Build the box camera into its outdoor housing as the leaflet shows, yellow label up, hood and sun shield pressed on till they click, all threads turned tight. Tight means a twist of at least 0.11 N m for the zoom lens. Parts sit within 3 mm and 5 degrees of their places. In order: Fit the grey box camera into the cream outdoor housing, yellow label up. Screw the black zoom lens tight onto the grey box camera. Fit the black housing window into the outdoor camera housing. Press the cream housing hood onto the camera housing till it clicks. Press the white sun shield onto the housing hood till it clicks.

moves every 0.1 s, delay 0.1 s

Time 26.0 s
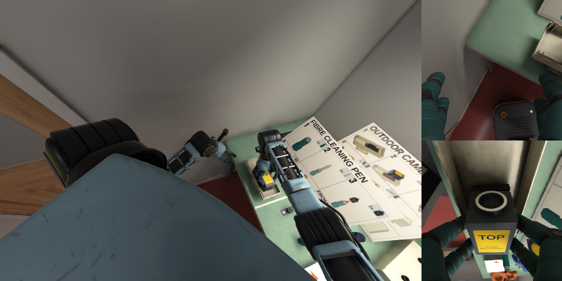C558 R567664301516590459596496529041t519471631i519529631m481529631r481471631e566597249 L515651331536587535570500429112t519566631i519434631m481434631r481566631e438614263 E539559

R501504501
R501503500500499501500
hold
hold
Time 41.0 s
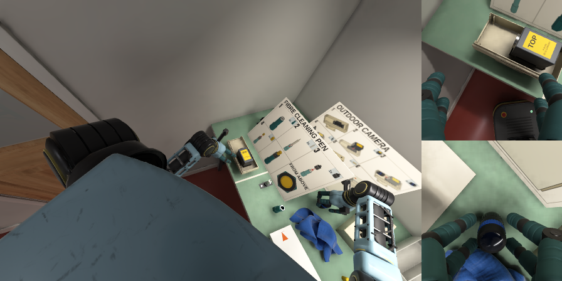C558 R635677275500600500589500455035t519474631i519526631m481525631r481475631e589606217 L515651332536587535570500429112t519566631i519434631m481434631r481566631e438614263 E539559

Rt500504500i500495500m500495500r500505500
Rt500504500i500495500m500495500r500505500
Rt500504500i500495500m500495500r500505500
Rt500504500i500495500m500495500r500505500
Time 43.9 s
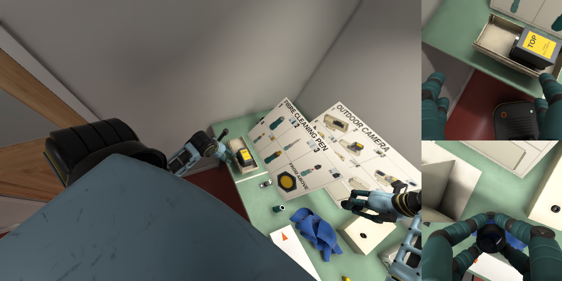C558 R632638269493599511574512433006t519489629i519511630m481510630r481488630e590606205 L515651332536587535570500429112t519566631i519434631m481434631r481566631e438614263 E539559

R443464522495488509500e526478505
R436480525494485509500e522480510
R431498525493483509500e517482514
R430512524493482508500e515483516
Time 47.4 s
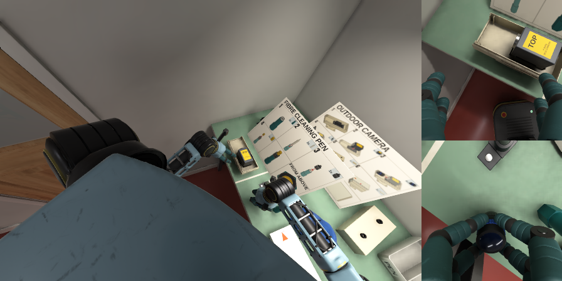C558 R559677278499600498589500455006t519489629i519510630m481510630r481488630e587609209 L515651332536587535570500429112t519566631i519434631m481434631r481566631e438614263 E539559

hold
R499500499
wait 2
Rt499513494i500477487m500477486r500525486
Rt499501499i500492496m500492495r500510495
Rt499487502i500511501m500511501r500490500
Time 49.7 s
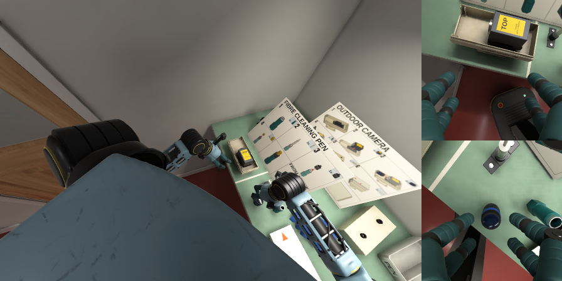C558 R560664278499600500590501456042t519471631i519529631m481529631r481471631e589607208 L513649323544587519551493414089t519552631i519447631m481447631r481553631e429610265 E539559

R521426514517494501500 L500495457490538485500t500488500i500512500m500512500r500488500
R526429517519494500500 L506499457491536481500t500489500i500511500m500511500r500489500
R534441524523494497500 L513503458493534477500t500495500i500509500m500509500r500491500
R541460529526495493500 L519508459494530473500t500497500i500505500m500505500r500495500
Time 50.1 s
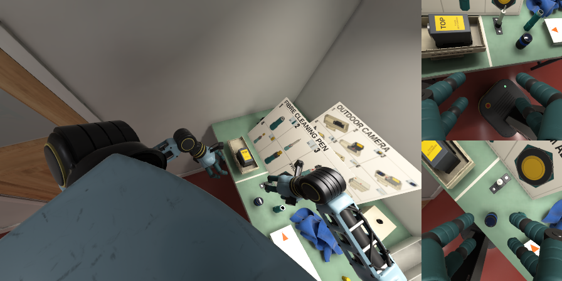C558 R566639283497598517592509462042t519471631i519529631m481529631r481471631e597601205 L513647309559580487509478403061t519537631i519460631m481460631r481540631e419604270 E539559

R542495531524497489500 L528513461496526469500t500497500i500504500m500504500r500496500
R540527529518500487500 L537519462497522467500t500489498i500513498m500513498r500487498e523516498
R532547523512501487500 L547525465499517465500t500496499i500506499m500506499r500494499e537523492
R524551517507502489500 L555530468501511465500t500502500i500499500m500499500r500501500
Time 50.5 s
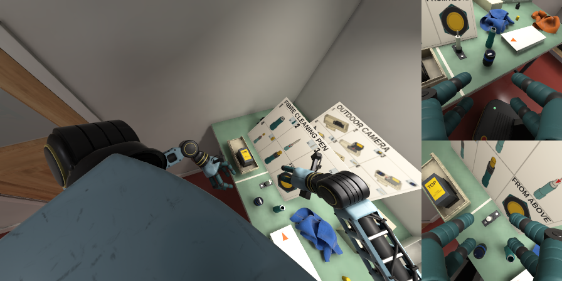C558 R581635295507590543594508468042t519471631i519529631m481529631r481471631e601598200 L523651294575553460467478408044t519529630i519470631m481470631r481530631e420606272 E539559

R516544512504502492500 L556531474502506468500
R510535508502502494500 L552528478503501474500
R506522504501501496500 L542523484503499481500
R502511501 L532517488503498487500
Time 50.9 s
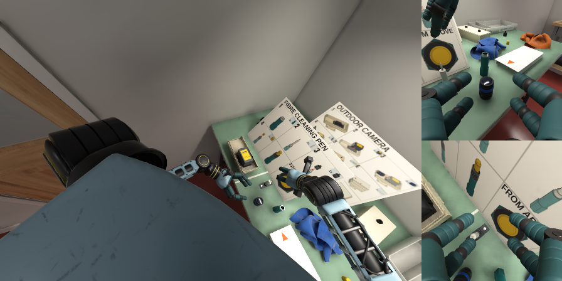C558 R586648299515587546594502467042t519471631i519529631m481529631r481471631e597601200 L539659286585528455455492411050t519533631i519467631m481467631r481533631e436614269 E539559

L519510493
L509505496501499497500
hold
hold
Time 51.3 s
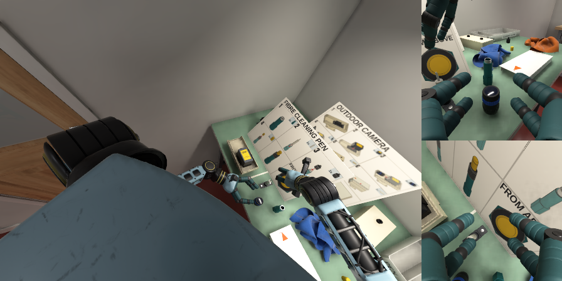C558 R587651300517587547594500466042t519471631i519529631m481529631r481471631e596602200 L548664283588519457456499410051t519534631i519466631m481466631r481534631e444616268 E539559

hold
hold
hold
L498500500
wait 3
L503507498
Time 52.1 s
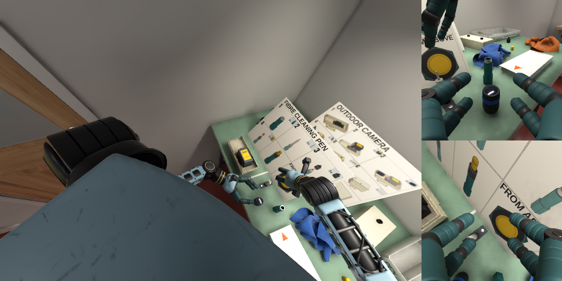C558 R587651300517587547594500466042t519471631i519529631m481529631r481471631e596602200 L547664283588519457456499410051t519534631i519466631m481466631r481534631e445616268 E539559

L507516496501500499500
L512526494
L516532492
L517533491
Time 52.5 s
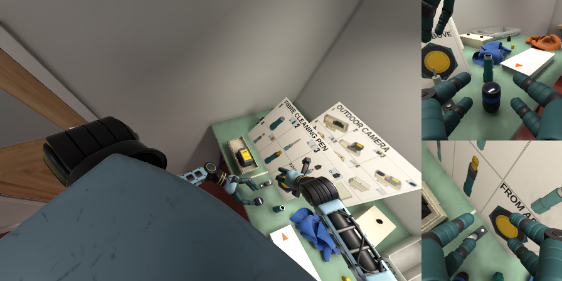C558 R587651300517587547594500466042t519471631i519529631m481529631r481471631e597602200 L550668283588519457456500410051t519534631i519466631m481466631r481534631e448617268 E539559

L517529491
L515521492
L512515493
L507508495
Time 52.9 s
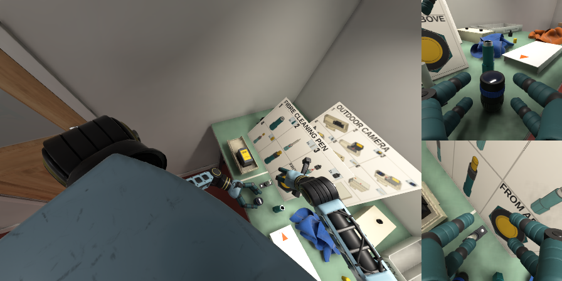C558 R587651300517587547594500466042t519471631i519529631m481529631r481471631e596602200 L555678280589518457456500410051t519534631i519466631m481466631r481534631e458618271 E539559

hold
hold
Lt500495500i500505500m500505500r500495500
hold
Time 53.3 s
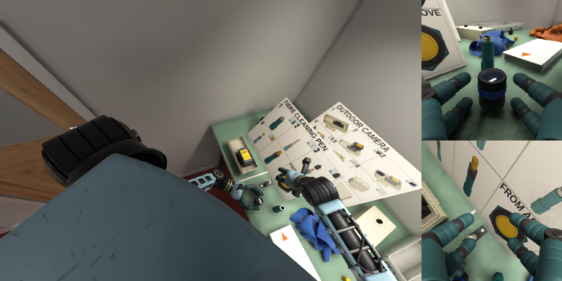C558 R587651300517587547594500466042t519471631i519529631m481529631r481471631e596602200 L557680279588519457456500410051t519534631i519466631m481466631r481534631e461618272 E539559

Lt500495500i500505500m500505500r500495500
Lt500495500i500505500m500505500r500495500
Lt500495500i500505500m500505500r500495500
Lt500495500i500505500m500505500r500495500
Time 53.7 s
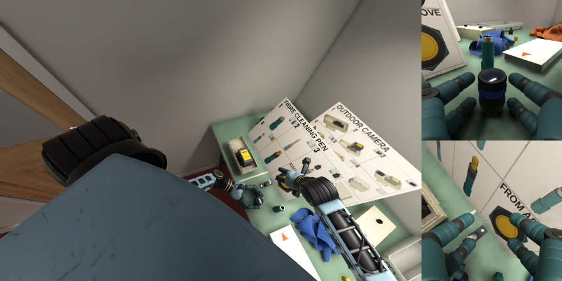C558 R587651300517587547594500466042t519471631i519529631m481529631r481471631e596602200 L557680279588519457456500410041t519528631i519471631m481471631r481529631e461618272 E539559

Lt500495500i500505500m500505500r500495500
Lt500495500i500505500m500505500r500495500
Lt500500501i500505500m500505500r500495500
Lt500497499i500506498m500506498r500495498
Lt500488496i500518494m500518494r500483494
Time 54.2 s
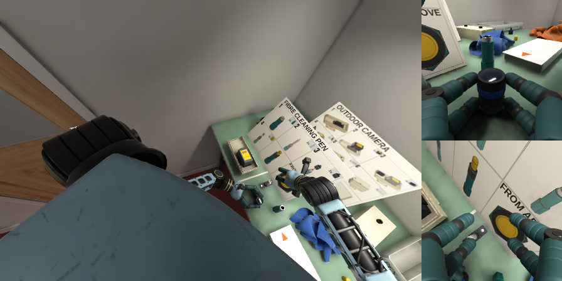C558 R587651300517587547594500466042t519471631i519529631m481529631r481471631e596602200 L557680279588519457456500410031t519523632i519476632m481477632r481523632e461618272 E539559

Lt500480491i500528487m500528487r500471487
Lt500478491i500532485m500531485r500468485
Lm500531485
Lt500480492r500470486
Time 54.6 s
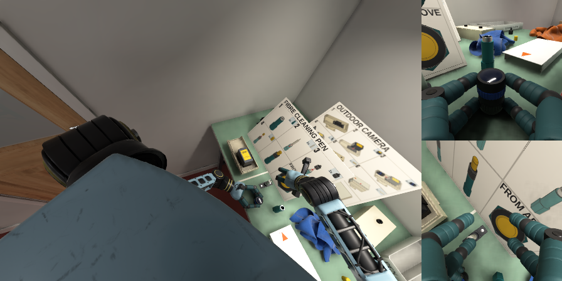C558 R587651300517587547594500466042t519471631i519529631m481529631r481471631e596602200 L557680279588519457456500410027t519521630i519478631m481478631r481521631e461618272 E539559

hold
hold
R488492506501494500500t500490500i500510500m500510500r500490500e503498506 L494487500498497502500
R476485514502488500500e503498513 L485475502495494504500
R459480524503479500500e501499523 L466467507489488510500
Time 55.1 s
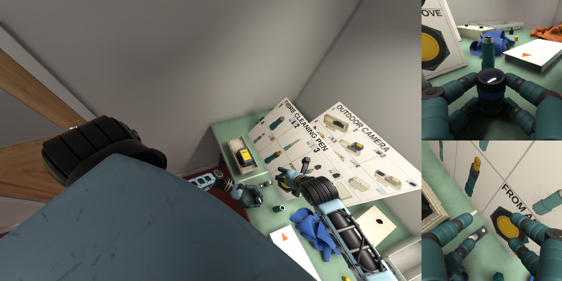C558 R586651300516587547595500467045t519469631i519531631m481530631r481470631e596602200 L557680279588519458457500410027t519521630i519478631m481478631r481521630e460618271 E539559

R448480532504474500500i500504500e497501531 L449466515485484516500
R439487537504469500500e492503537 L439469527481483521500
R438497539504468500500e489503539 L439472538480486524500
R443508536504470500500e486503536 L444477549480491527500
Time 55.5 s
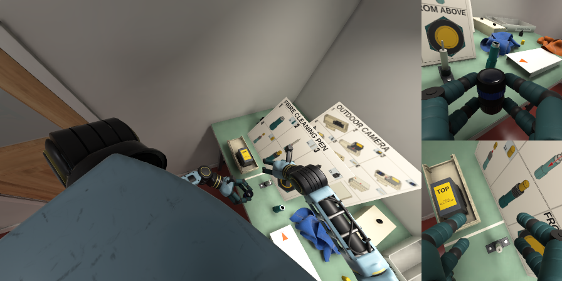C558 R568645311501585553600500498061t519461631i519539631m481539631r481461631e596602209 L541669285590531469475477406027t519521630i519478631m481478631r481521630e441614263 E539559

R452515531504475500500e486503531 L450480556480495530500
R463517523503480501500 L456483560480497533500
R473515517503485501500 L463485561480497535500
R484509509 L470487560481496537500
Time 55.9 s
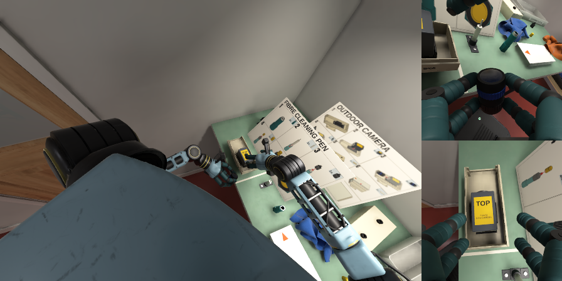C558 R554648320487583554597500524062t519461631i519539631m481539631r481461631e592603220 L526663300580550466491454412027t519521630i519478631m481478631r481521630e427610273 E539559

R492504503 L476488559483494538500
L483489558485491540500
L489490557487488541500
L497491554490484541500
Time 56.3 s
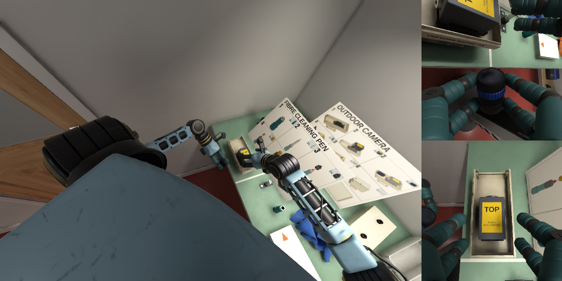C558 R550651323482582554595500531062t519461631i519539631m481539631r481461631e590603223 L517660321553573456523438425027t519521630i519478631m481478631r481521630e429609293 E539559

L504491551492481540500
L513492545495477539500
L520492540498474539500
L527493533501470537500
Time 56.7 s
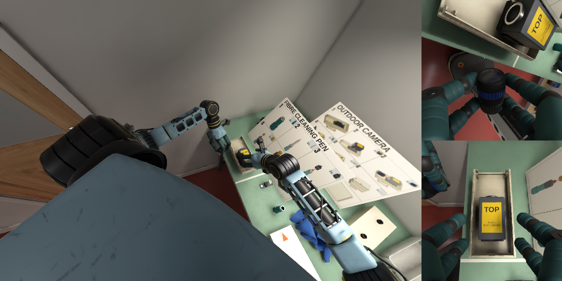C558 R550651323482582554595500531062t519461631i519539631m481539631r481461631e590603222 L517658338526586456564451441027t519521630i519478631m481478631r481521630e443607310 E539559

L532493528503467535500
L535494521505464533500
L538494516507461531500
L538495510509458528500
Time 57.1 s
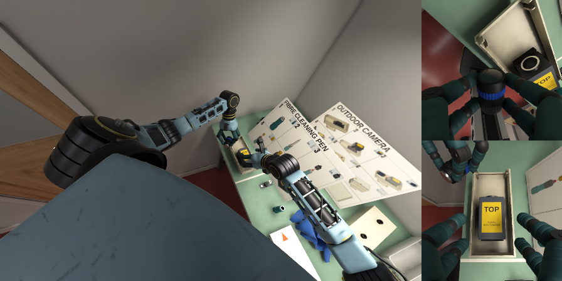C558 R550651323482582555595500531062t519461631i519539631m481539631r481461631e590603222 L527657348504593463595485472027t519521630i519478631m481478631r481521630e462603319 E539559

L537498506510457525500
L532508503510462520500
L525518501508470516500
L516525500505481509500
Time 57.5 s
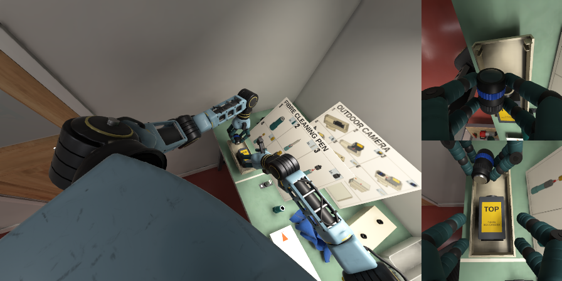C558 R549651323482582555595500531062t519461631i519539631m481539631r481461631e589603222 L537657351493595471599511513027t519521630i519478631m481478631r481521630e480598320 E539559

L508526499
L502519498
hold
L499503498501500500500
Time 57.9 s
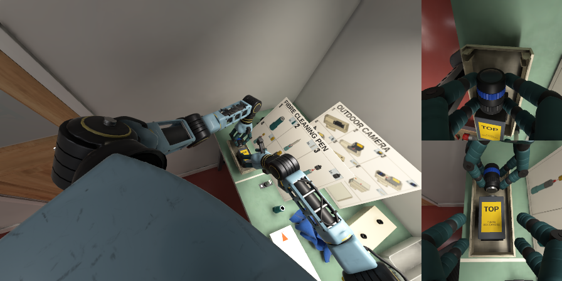C558 R549651323482582555595500531062t519461631i519539631m481539631r481461631e589603222 L540665351489596473594519529027t519521630i519478631m481478631r481521630e488595319 E539559

Lt500481493i500532484
hold
hold
L500503497
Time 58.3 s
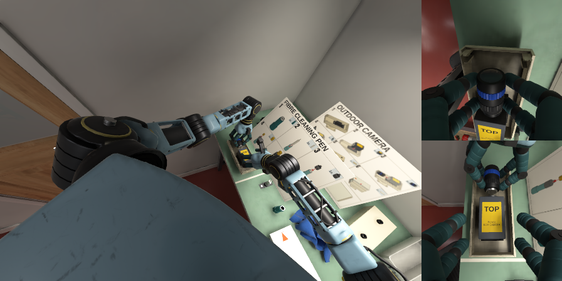C558 R549651323482582555595500531062t519461631i519539631m481539631r481461631e590603222 L541666351489596474594519529027t519521630i519478631m481478631r481521630e488595319 E539559

L500506496
L500506494
L501504494
L501501493
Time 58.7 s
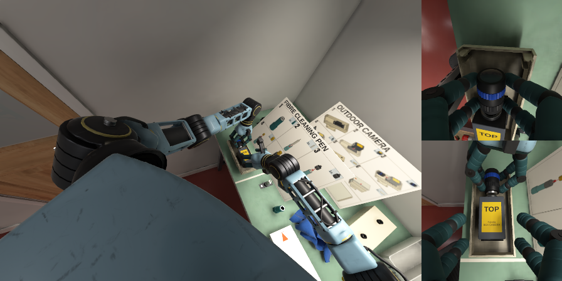C558 R549651323482582555595500531062t519461631i519539631m481539631r481461631e590603222 L541668350489596474594519529027t519521630i519478631m481478631r481521630e489596318 E539559

L501500493
L501499493
L500499494500500499500
L499499496501500493500
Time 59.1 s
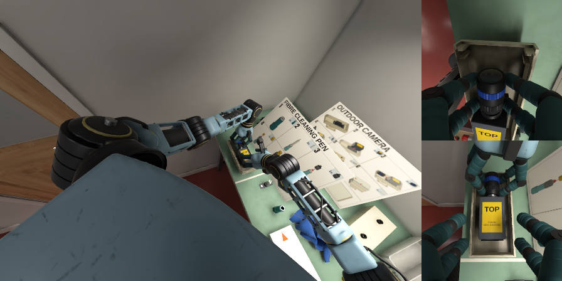C558 R549651323482582555595500531062t519461631i519539631m481539631r481461631e590603222 L541668349489596474594519529027t519521630i519478631m481478631r481521630e488597317 E539559

L498499497504500487500
L497499497506500481500
L496499496507500479500
L496500496507500478500
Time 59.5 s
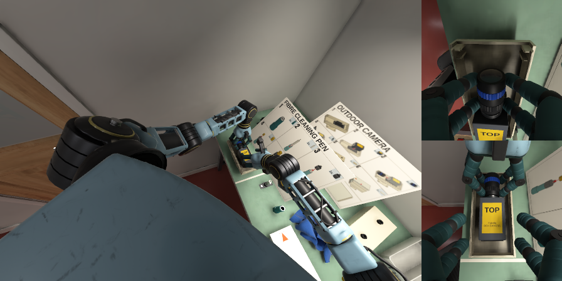C558 R549651322482582554595500531062t519461631i519539631m481539631r481461631e590603222 L542668348503597478595504530027t519521630i519478631m481478631r481521630e480602315 E539559

L497500497506500480500
L498499497504500485500
hold
hold
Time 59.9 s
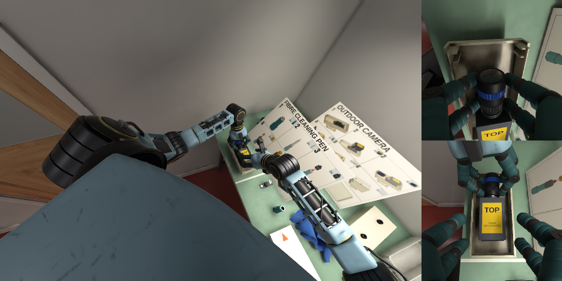C558 R550651323482582554595500531062t519461631i519539631m481539631r481461631e590603222 L541668348523596484594482530027t519521630i519478631m481478631r481521630e468609310 E539559

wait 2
Lt500490497i500517494m500517494r500484495
Lt500499500i500499500m500499500r500499500
Lt500502500i500498500m500498500r500502500
Lt500504500i500496500m500496500r500504500
Lt500506500i500495500m500495500r500506500
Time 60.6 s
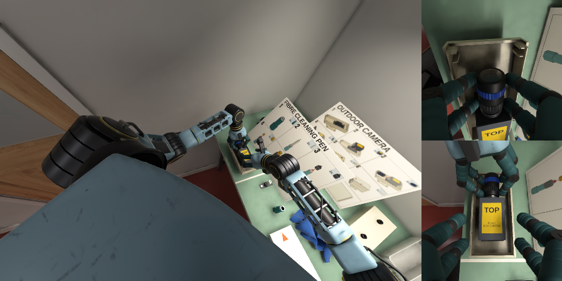C558 R550651323482582555595500531062t519461631i519539631m481539631r481461631e590603222 L541668348525596484594480529031t519523630i519475631m481476631r481523631e467609310 E539559

Lt500506500m500495500r500506500
hold
Lt500502501r500502500
hold
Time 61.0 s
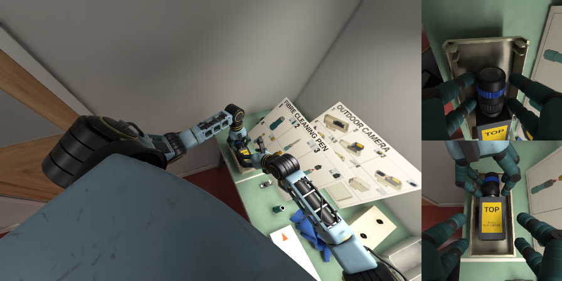C558 R550651323482582555595500531062t519461631i519539631m481539631r481461631e590603222 L541668348525596484594480529042t519529631i519471631m481471631r481529631e467609310 E539559

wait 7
R498503502 L498484499
R497508505 L497469501501501500500
R497522506 L502454509502506500500
R497535506 L509449518504513500500e512482524
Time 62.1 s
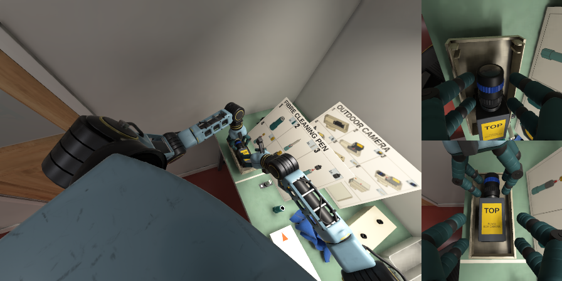C558 R549652324482582555595500531062t519461631i519539631m481539631r481461631e589603223 L541664348525596484594480529042t519529631i519471631m481471631r481529631e466609310 E539559

R498539505 L523456528507525500500e529471533
R499534504t500505500i500495500m500495500r500505500 L533468536511536501500
R499521502 L534481535512544501500
R500510500t500505500r500505500 L528489529513548502500
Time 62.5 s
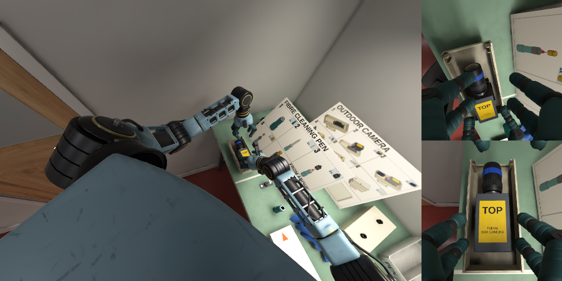C558 R549663326482582554595500531060t519462631i519538631m481538631r481461631e585605225 L547650356521597486598479505042t519529631i519471631m481471631r481529631e473602319 E539559

Rt500505500i500495500m500495500r500505500 L516496518513549502500
R499500498t500505500i500495500m500495500r500505500 L504502507513550503500
Rt500505500i500495500m500495500r500505500 L490509495512549503500
Rt500505500i500495500m500495500r500505500 L480515486511549504500
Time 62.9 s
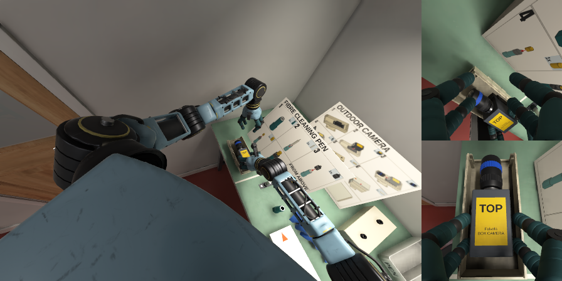C558 R548666326482582554595500531048t519468631i519532631m481532631r481468631e583606225 L553648364512599490585485450042t519529631i519471631m481471631r481529631e483592325 E539559

Rt500501500i500499500m500499500r500501500 L472520478509544505500
Rt500510497i500483496m500483496r500516496 L469521473507539505500
Rt500520494i500468489m500468489r500530490 L472519474504530504500
Rt500527490i500459481m500459481r500540482 L477515478502522503500e475508499
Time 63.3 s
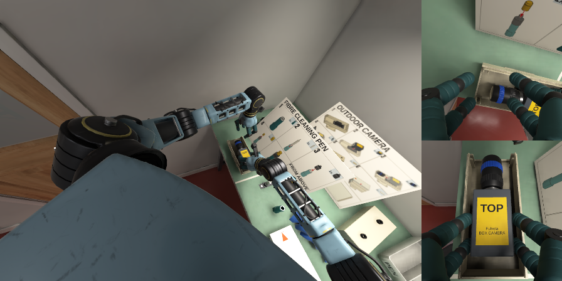C558 R548666326482582555595500531044t519470631i519531631m481531631r481470631e583606225 L546654359504600498549497413042t519529631i519471631m481471631r481529631e476596324 E539559

L485509486501512502500
Ri500460482
hold
hold
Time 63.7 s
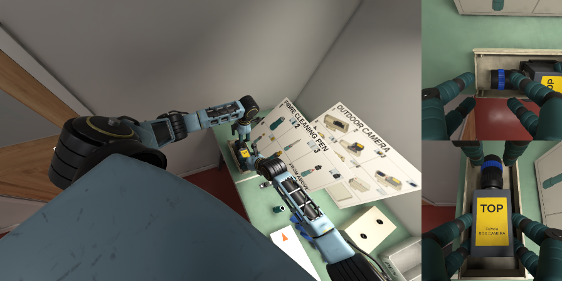C558 R548666326482582554595500531041t519472630i519529631m481529631r481472631e584606225 L540658354501600500531500405042t519529631i519471631m481471631r481529631e469598324 E539559

hold
hold
hold
R500498498
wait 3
L522507505500501500500
L539514511
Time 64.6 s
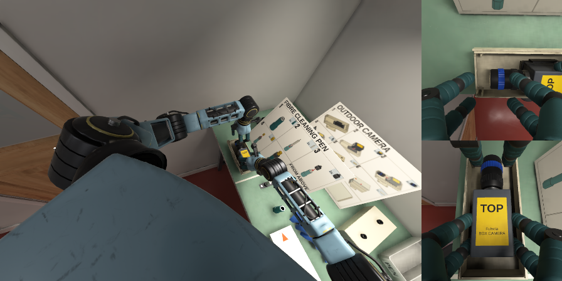C558 R548666326482582554595500531041t519472630i519529631m481529631r481472631e584606225 L540658353501600500532500405042t519529631i519471631m481471631r481529631e468598324 E539559

L535519509
L515518502
L492508495
L478497492
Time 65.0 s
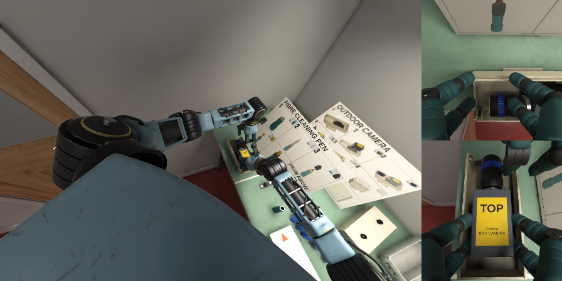C558 R548666326482582554595500531041t519472630i519529631m481529631r481472631e583606225 L549663356500600499531499405042t519529631i519471631m481471631r481529631e481595322 E539559

L472498490501500500500
R499498498500500500500 L467506489
L467507488r500502502
R500499498 L469502490
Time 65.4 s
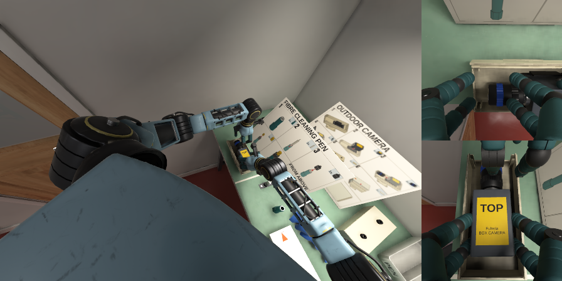C558 R548666326482582554595500532041t519472630i519529631m481529631r481472631e583606225 L544662354501600500531499405042t519529631i519471631m481471631r481528630e472598322 E539559

R500499498 L472502491
L469506489
L471504490r500499499
L482497494t498501501
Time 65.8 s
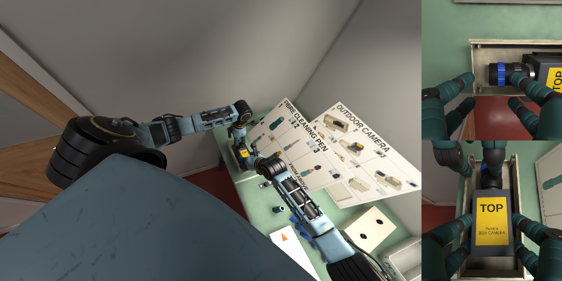C558 R548666326482582554595500532041t519472630i519529631m481529631r481472631e583606226 L533662351502600500531499405041t520528630i519471631m481471631r481530632e461601322 E539559

L511487504e515494507
L538482511e542488509
L558491517t501500500
L562504517
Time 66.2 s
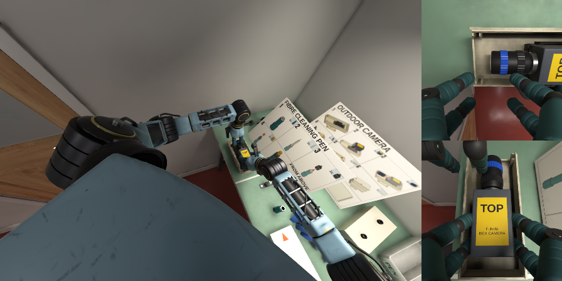C558 R549666326482582554595500531041t519472630i519529631m481529631r481472631e584606225 L532661351501600500531500405042t518529631i519471631m481471631r481529631e463600323 E539559

L541514510
L515517502
L491508495
L478498492
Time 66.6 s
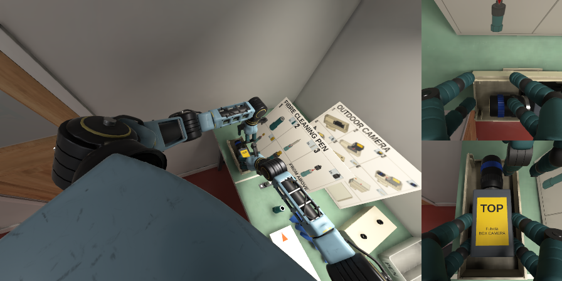C558 R548666326482582554595500531041t519472630i519529631m481529631r481472631e583606225 L549662356499600499531499405042t519530631i519471631m481471631r481529631e481595322 E539559

L472498491
L467506489r500501501
L466507489
L468503490
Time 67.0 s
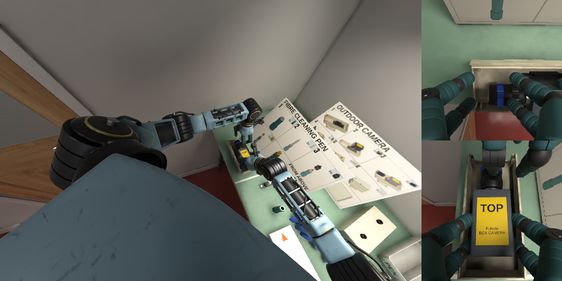C558 R548666326482582554595500532041t519472630i519529631m481529631r481472631e583606225 L543662354501600500531499405042t519530631i519471631m481471631r481528629e472598323 E539559

L472502491r500501502
L470506489r500500501
L471504489t498500500
L481497494r500499500
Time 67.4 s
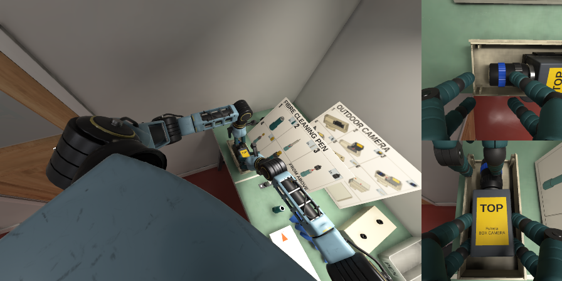C558 R548666326482582554595500532041t519472630i519529631m481529631r481472631e583606225 L534662351502600500531499405042t520529630i519471631m481471631r481530632e461601322 E539559

L510488503t498500501
L538482511t499500500
L558492516
L561505517
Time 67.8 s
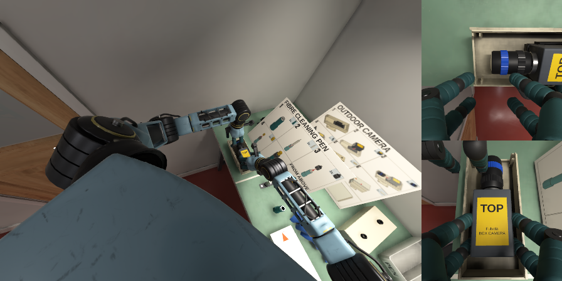C558 R549666326482582554595500531041t519472630i519529631m481529631r481472631e584606225 L534660352501600500531500405042t518529631i519471631m481471631r481529632e463600323 E539559

L541514511
L515516503
L491507496e491503501
L478498492e474507504
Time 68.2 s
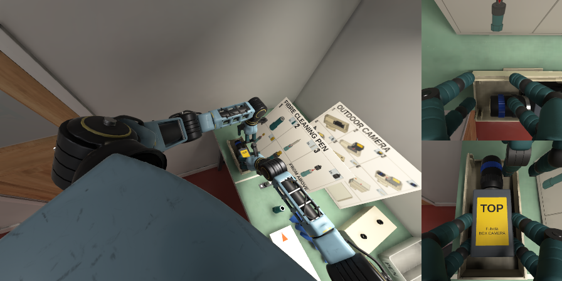C558 R548666326482582554595500531041t519472630i519529631m481529631r481472631e583606225 L549663356499600499531500405042t518529631i519471631m481471631r481529632e481596322 E539559

L472498490
L467506488
L466507488r500501500
L468503490r500502501
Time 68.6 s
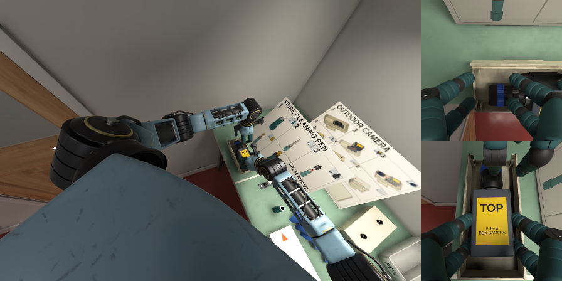C558 R548666326482582554595500532041t519472630i519529631m481529631r481472631e583606225 L543662354501600500531499405042t518529631i519471631m481471631r481527630e472598323 E539559

L472503491
L469507489
L472504490t499500501
L482496494
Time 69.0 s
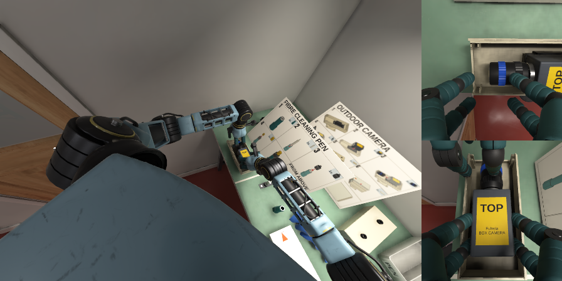C558 R548666326482582554595500532041t519472630i519529631m481529631r481472631e583606225 L535662352502600500531499405042t519529630i519471631m481471631r481529631e461600323 E539559

L511486503
L534480510
L536484509
hold
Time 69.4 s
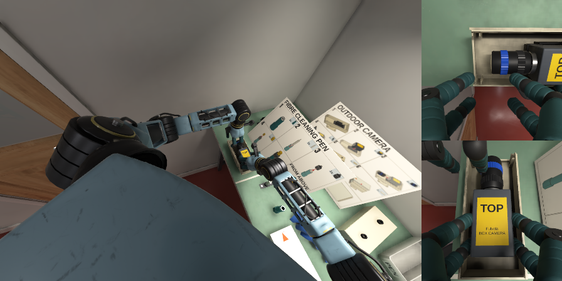C558 R549666326482582554595500531041t519472630i519529631m481529631r481472631e584606225 L534660352501600500531500405042t518529631i519471631m481471631r481529631e463600323 E539559

hold
L500498499
hold
hold
